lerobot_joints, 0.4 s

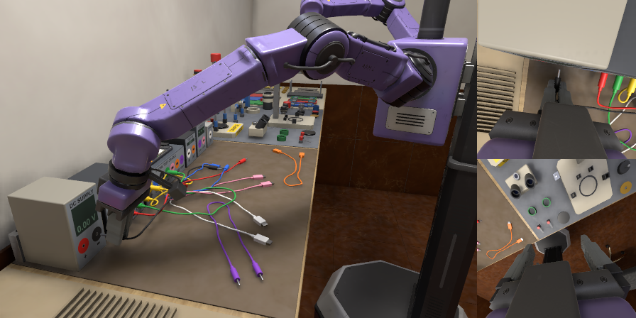R joints 139 39 61 106 94 104 -157, 447 -142 260, 0 0 -100, 0 -100 0, 94. L joints 137 60 -19 52 2 -55 -22, 443 761 50, 29 10 -95, 31 -95 0, 11. Torso joints 637. Base. Camera -35 1086 412, 50 -78 -37, -84 -54 0
{"right_j1.pos": 139.2, "right_j2.pos": 38.6, "right_j3.pos": 60.9, "right_j4.pos": 105.6, "right_j5.pos": 94.2, "right_j6.pos": 104.0, "right_j7.pos": -156.7, "right_grip.pos": 100, "left_j1.pos": 136.5, "left_j2.pos": 60.2, "left_j3.pos": -19.3, "left_j4.pos": 52.5, "left_j5.pos": 2.2, "left_j6.pos": -55.2, "left_j7.pos": -22.3, "left_grip.pos": 11, "t1.pos": 637.3, "forward.pos": 0.0, "left.pos": 0.0, "turn_left.pos": 0.0}

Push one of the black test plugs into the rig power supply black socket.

{"right_j1.pos": 139.2, "right_j2.pos": 38.6, "right_j3.pos": 60.9, "right_j4.pos": 105.6, "right_j5.pos": 94.2, "right_j6.pos": 104.0, "right_j7.pos": -156.7, "right_grip.pos": 100, "left_j1.pos": 131.4, "left_j2.pos": 60.1, "left_j3.pos": -15.2, "left_j4.pos": 48.5, "left_j5.pos": 3.6, "left_j6.pos": -57.2, "left_j7.pos": -21.8, "left_grip.pos": 0, "t1.pos": 637.3, "forward.pos": 0.1, "left.pos": 0.0, "turn_left.pos": 0.0}
